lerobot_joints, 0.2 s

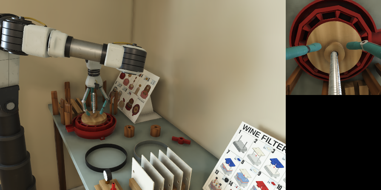R joints 78 47 -96 116 -104 80 127, 386 -127 104, 0 0 -100, -54 84 1, 59, tips 0 -35 199, 32 18 199, -30 17 199. Torso joints 492. Base. Camera -320 -1073 674, 70 61 -37, 67 -74 6
{"j1.pos": 77.8, "j2.pos": 47.3, "j3.pos": -96.5, "j4.pos": 115.6, "j5.pos": -104.4, "j6.pos": 79.8, "j7.pos": 127.3, "grip.pos": 34, "thumb_x.pos": 0.0, "thumb_y.pos": -35.0, "thumb_z.pos": 199.2, "index_x.pos": 32.4, "index_y.pos": 18.3, "index_z.pos": 199.2, "middle_x.pos": -30.4, "middle_y.pos": 17.3, "middle_z.pos": 198.9, "t1.pos": 491.9, "forward.pos": 0.0, "left.pos": 0.0, "turn_left.pos": 0.0}

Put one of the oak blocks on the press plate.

{"j1.pos": 82.7, "j2.pos": 48.5, "j3.pos": -92.7, "j4.pos": 118.1, "j5.pos": -98.1, "j6.pos": 85.1, "j7.pos": 127.3, "grip.pos": 33, "thumb_x.pos": 0.0, "thumb_y.pos": -35.7, "thumb_z.pos": 199.3, "index_x.pos": 31.8, "index_y.pos": 17.7, "index_z.pos": 199.2, "middle_x.pos": -30.9, "middle_y.pos": 17.7, "middle_z.pos": 198.8, "t1.pos": 492.0, "forward.pos": 0.1, "left.pos": -0.1, "turn_left.pos": 0.0}
